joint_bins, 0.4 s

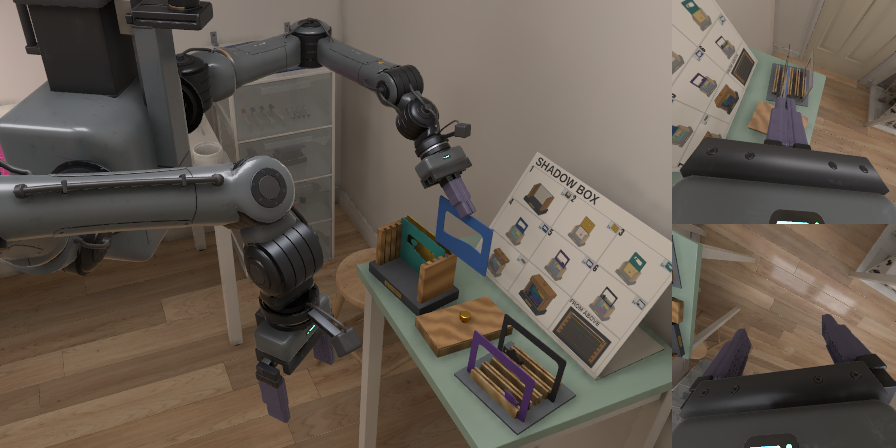R joints -11 130 21 124 -66 33 -13, 393 -357 345, 7 3 -100, -39 -92 -5, 94. L joints 90 58 -91 105 -37 0 -91, 616 168 277, 54 -58 -62, -74 -67 -1, 1. Torso joints 499. Base. Camera 516 -902 999, -12 80 -59, 99 15 1

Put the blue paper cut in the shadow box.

128 128 128 128 128 128 128 255 124 182 131 169 127 138 118 0 128 128 128 128
